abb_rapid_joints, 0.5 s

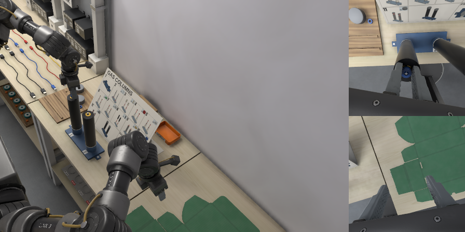R joints 150 48 -128 114 -76 25 -30, 486 -370 332, 26 0 -97, 0 -100 0, 70. L joints 135 32 -120 116 -70 32 -21, 465 244 263, 0 0 -100, -18 -98 0, 18. Torso joints 656. Camera 117 -787 1255, 48 51 -72, 80 -58 13
T_ROB_R: MoveAbsJ [149.8,47.6,-127.6,114.2,-76.3,25.1,-30.2], vmax, fine, tool0;
T_ROB_R: g_MoveTo 69.6;
T_ROB_L: MoveAbsJ [135.2,32.3,-120.0,116.0,-70.2,31.9,-20.9], vmax, fine, tool0;
T_ROB_L: g_MoveTo 17.9;
Set_torso [656.0];

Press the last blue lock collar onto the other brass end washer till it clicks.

T_ROB_R: MoveAbsJ [149.7,47.6,-127.6,114.2,-76.2,25.0,-30.2], vmax, fine, tool0;
T_ROB_L: MoveAbsJ [135.4,32.3,-119.9,115.9,-70.4,32.3,-21.0], vmax, fine, tool0;
T_ROB_L: g_MoveTo 30.9;
